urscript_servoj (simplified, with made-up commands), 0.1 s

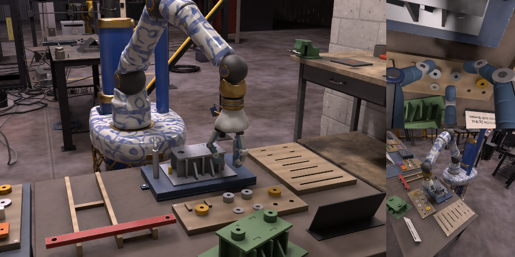R joints -18 33 4 93 -2 55 -47, 524 178 936, -1 1 -100, 34 94 1, 47, tips 0 -34 147, 26 15 146, -26 15 146. Torso joints 519. Base. Camera 1465 -283 1388, -89 33 -33, 35 94 0
servoj([-0.3055, 0.5675, 0.0759, 1.6194, -0.0372, 0.9580, -0.8276])
rq_move(171)
set_thumb([0.000, -0.034, 0.147])
set_index([0.026, 0.015, 0.146])
set_middle([-0.026, 0.015, 0.146])
set_torso([0.519])
set_base([0.000, 0.000, 0.0000])

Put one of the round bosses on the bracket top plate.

servoj([-0.3231, 0.6617, 0.0612, 1.4907, -0.0331, 0.9884, -0.7671])
rq_move(185)
set_thumb([0.000, -0.032, 0.146])
set_index([0.022, 0.013, 0.146])
set_middle([-0.023, 0.013, 0.146])
set_base([0.000, 0.000, 0.0002])
